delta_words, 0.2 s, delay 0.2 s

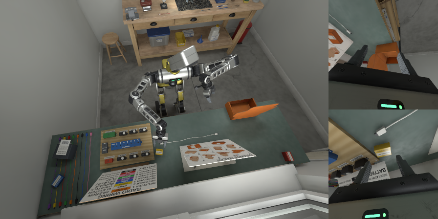R -38 993 129, -7 85 -52, 99 0 -13, 67. L 377 880 492, 48 85 -21, 42 -1 91, 80. Base. Camera 1941, 0 92 40, 100 0 0

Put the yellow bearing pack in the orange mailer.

R left 4 down 47 near 28 ccw 1 L right 0 B500500500
